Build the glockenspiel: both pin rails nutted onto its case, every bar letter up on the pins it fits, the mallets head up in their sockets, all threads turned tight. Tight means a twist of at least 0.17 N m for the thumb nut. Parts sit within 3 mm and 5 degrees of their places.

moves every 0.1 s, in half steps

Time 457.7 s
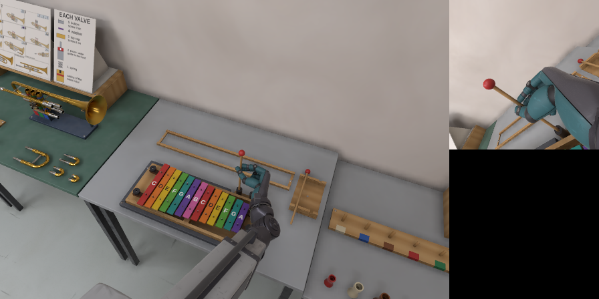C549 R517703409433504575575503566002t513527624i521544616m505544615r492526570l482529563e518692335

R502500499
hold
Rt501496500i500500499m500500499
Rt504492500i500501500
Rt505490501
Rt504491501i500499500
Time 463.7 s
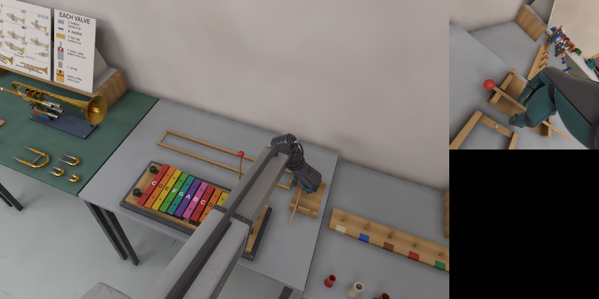C549 R576741414499600501592501460023t514505625i521543615m505543614r492526570l482529563e539685400

hold
R500500500i500501501
R498500501i500502501
hold
Ri500502500m500500499
Ri500501500m500501500
Ri500498499
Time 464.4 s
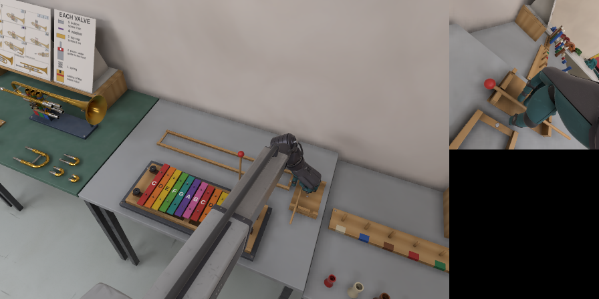C549 R576741414499600501592501460025t514505625i521546616m504544614r492526570l482529563e539685400

Rm500500499
Rm500498499
Ri499497499
Ri499496498
R500500500t499512500i500499500
Rt496511500i500501500m500498500
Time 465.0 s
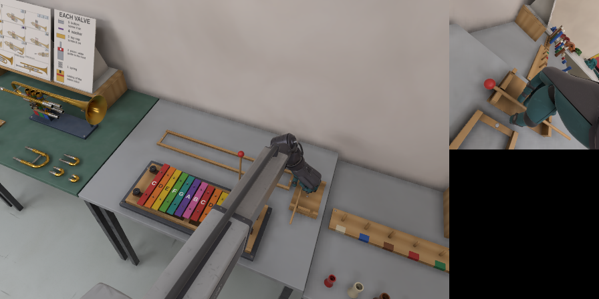C549 R576741414499600501592501460019t514510625i521544616m504544614r492526570l482529563e539685400

Rt497511500
Rt499511499i500501500
Rt501510499i500499499m501499499
Rt501510499i500498499
R500502500501500502500t502510498
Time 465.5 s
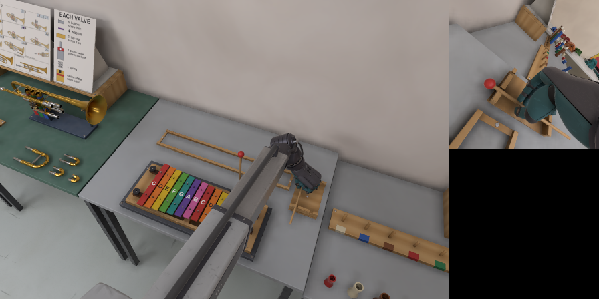C549 R576741414499600501592501460003t512526624i520545616m506544615r492526570l482529563e539685400

Rt502509499
Rt502509498i500498499
R502500499t502510498
Rt501511497
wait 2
R502490499t501511497
R502476499
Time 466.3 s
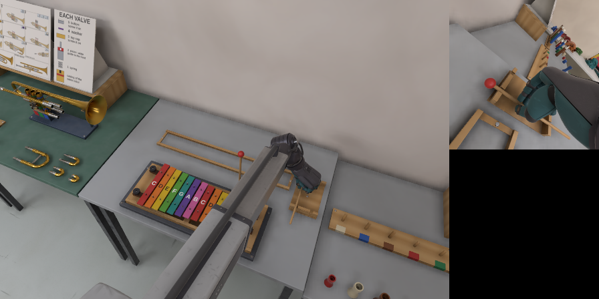C549 R576740414499600501592502461001t513529623i521545616m506544615r492526570l482529563e539684400

R497458499
R494444496500498500500
R486430494509494500500
R478422491520490504500
R469416486532484507500
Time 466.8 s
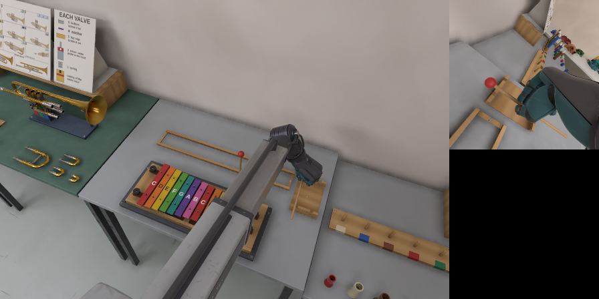C549 R573727414498600505593503463001t513529623i521545616m506545615r492526570l482529563e536670394

R465420483541478507500
R465424482546476507500
R465430483546474509500
R464436484549474510500
R464438484551474509500
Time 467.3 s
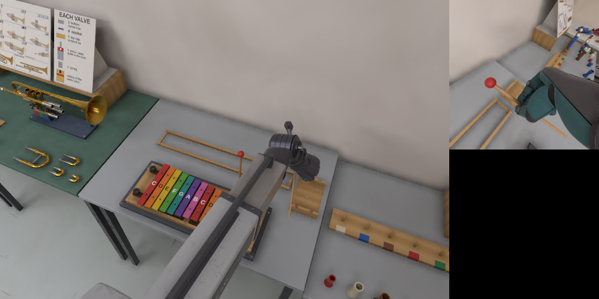C549 R562706411486589543597520490001t513529623i521545616m506545615r492526570l482529563e529654367

R462446485551472509500
R461450483552472511500
R462456485552472511500
R464462484554472510500
R464468486554472510500
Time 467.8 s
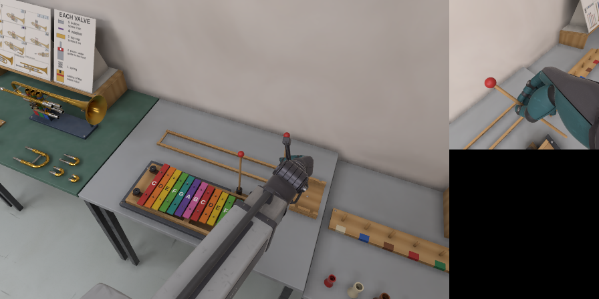C549 R550692408465560572594524525001t513529623i521545616m506545615r492526570l482529563e527655343

R462472485552474511500
R462478485552472511500
R459486484554472510500
R456492483554472510500
R455498484551474509500
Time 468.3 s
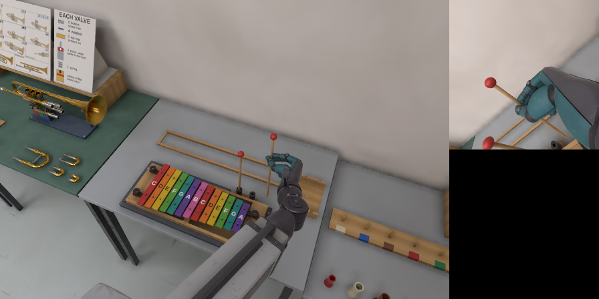C549 R539685405445525580584514553001t513529623i521545616m506545615r492526570l482529563e528668330

R453510489544478508500
R456522497534484506500
R471520500520490504500
hold
hold
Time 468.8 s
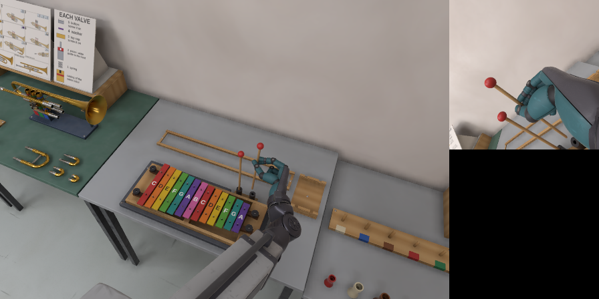C549 R529687403434500575575500566001t513529623i521545616m506545615r492526570l482529563e527681330

hold
hold
R497514504499498498500
R493526503497496495500
R495528503
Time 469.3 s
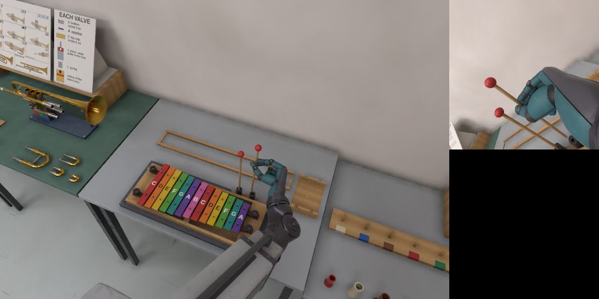C549 R528690404432502574574499568001t513529623i521545616m506545615r492526570l482529563e527683330

R498524501
R503514501
hold
hold
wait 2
R504498498492502497500
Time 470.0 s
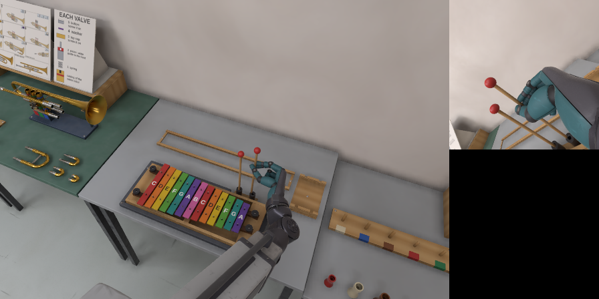C549 R528693404432502574574499568001t513529623i521545616m506545615r492526570l482529563e527685331

R505496497487504495500
R505496497
R504498498
hold
hold
hold
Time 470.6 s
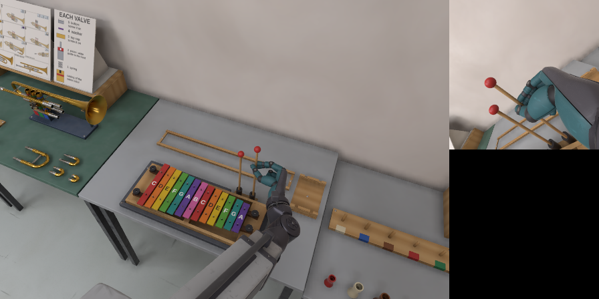C549 R528692403434508575575501566001t513529623i521545616m506545615r492526570l482529563e526682330

R501502502505500502500
R501502502511500504500
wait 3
R503500501
hold
hold
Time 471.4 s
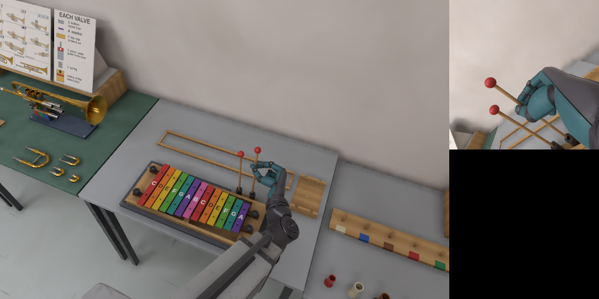C549 R528692404434503575575499566001t513529623i521545616m506545615r492526570l482529563e526684330

hold
R503504501498498501500
R503506501
R503508501497500499500
R503510501
R503512501
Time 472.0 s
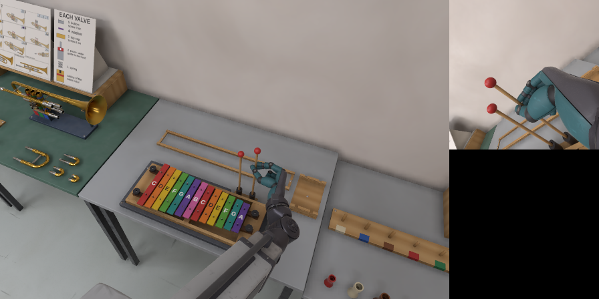C549 R528694404433505574574500567001t513529623i521545616m506545615r492526570l482529563e527685331

R503512501
hold
hold
hold
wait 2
R502510499
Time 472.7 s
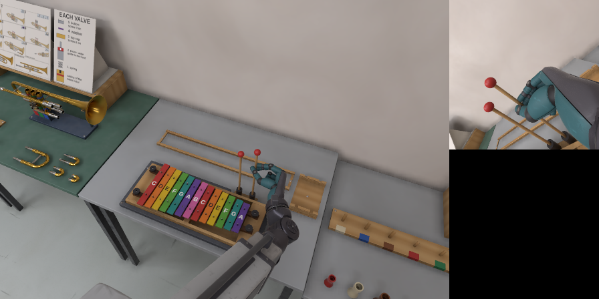C549 R528696404433505574574500567001t513529623i521545616m506545615r492526570l482529563e527686331

R502520499
R502524499
R503524501
R503522501502500499500
R502522499
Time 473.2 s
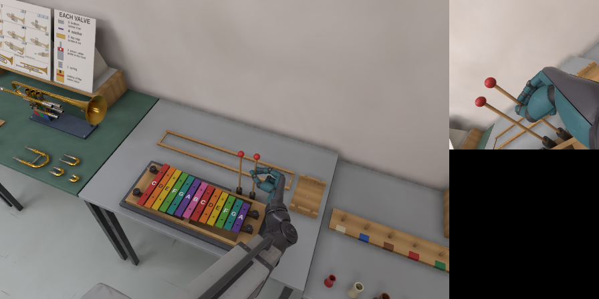C549 R528701404433505574574500567001t513529623i521545616m506545615r492526570l482529563e527691331

R502514499
hold
hold
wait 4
Rt501495500m500499500
Rt504491501m500499500
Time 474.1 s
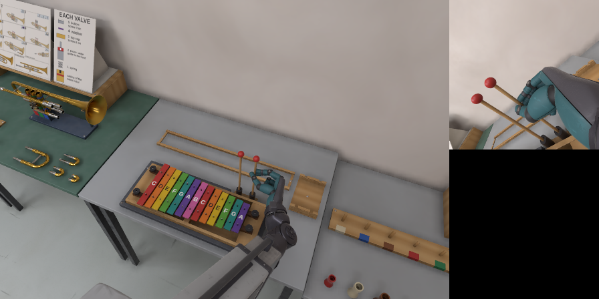C549 R528703404433504574575499567002t513527623i521545616m506545615r492526570l482529563e527693331

Rt505491501m500500499
Rt505491501i500498499m500501500
Rt500491500i500499500
Rt497492500
Rt496492499
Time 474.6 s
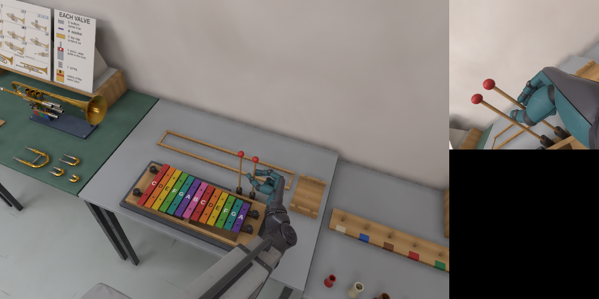C549 R528703404433504574575499567015t517513624i521543615m506545615r492526570l482529563e527693331

Rt497494499
Rt499495500i500501500
Rt500499499i500502500
hold
Ri500499500
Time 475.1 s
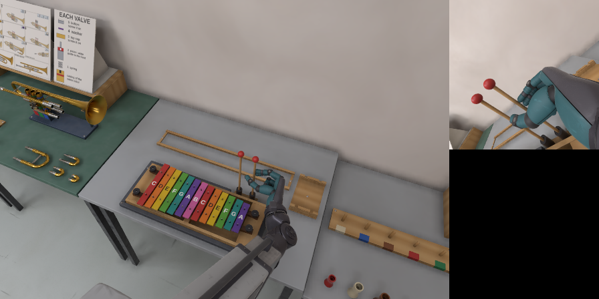C549 R528703404433504574574499567021t515508623i521545616m506545615r492526570l482529563e527693331

Rt500502499
Rt500503499
hold
R506500499
R512500497
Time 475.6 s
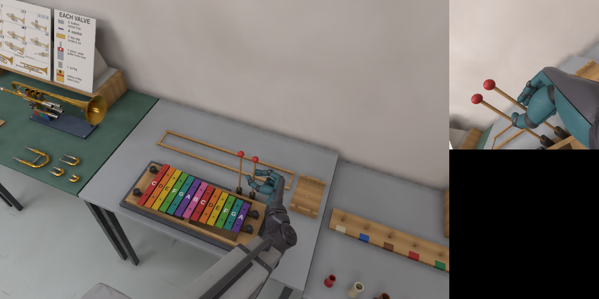C549 R528703404433504574575499567018t514511622i521543616m506545615r492526570l482529563e527693331

R517500490
R522498481
R528498471501498502500
R533498467
R523500478
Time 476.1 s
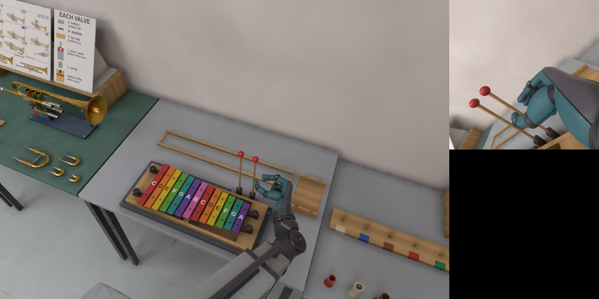C549 R534703398433504574574499567017t514511622i521543616m506545615r492526570l482529563e532693326

hold
hold
hold
hold
R528498471t501509500i502518506m502516506r499503506l500503506
R550496447t501505500i503532507m501532508
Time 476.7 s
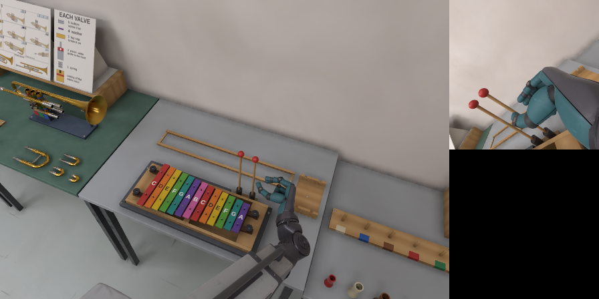C549 R537703395433504574574499567019t515513622i521547617m506549617r492527572l482529564e535693324

R542498458t501500500i502535505m500533506
Rt500493500i501525502m499525502r500501501
R504500498500500500500m499512500r500501501l500501502
R501500502r500501501l500501502
Rr500501501
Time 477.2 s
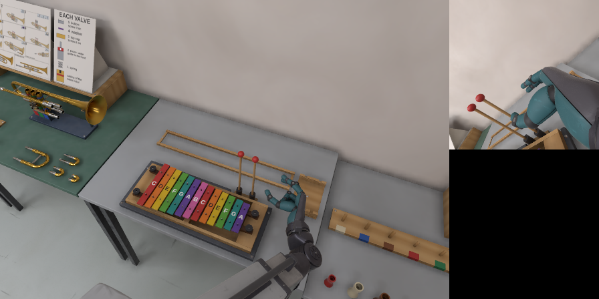C549 R542702389433504574574499567059t515510622i524585623m506585623r491530577l482532570e539693319

hold
hold
hold
hold
hold
